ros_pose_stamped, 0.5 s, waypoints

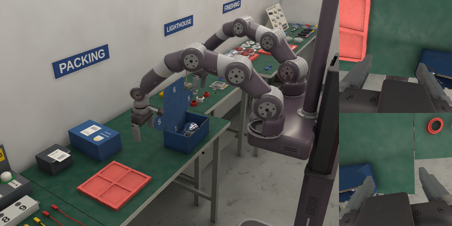R 565 -262 180, 10 17 -98, 0 -99 -17, 94. L 562 274 177, 9 -17 -98, 0 -99 17, 94. Base. Camera -187 1233 911, 48 -74 -47, -85 -52 -3
right_pose: {position: {x: 0.5655, y: -0.2615, z: 0.1800}, orientation: {x: -0.995, y: 0.002, z: -0.048, w: 0.084}}
right_gripper: {position: 0.0939}
left_pose: {position: {x: 0.5623, y: 0.2737, z: 0.1766}, orientation: {x: 0.996, y: 0.001, z: 0.043, w: 0.084}}
left_gripper: {position: 0.0939}
base: {forward: 0.0000, left: 0.0000, turn_left: 0.000}

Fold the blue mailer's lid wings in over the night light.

right_pose: {position: {x: 0.5669, y: -0.2622, z: 0.1781}, orientation: {x: -0.995, y: 0.002, z: -0.047, w: 0.084}}
left_pose: {position: {x: 0.5646, y: 0.2724, z: 0.1747}, orientation: {x: 0.996, y: 0.002, z: 0.043, w: 0.084}}
base: {forward: 0.0000, left: -0.0001, turn_left: 0.000}
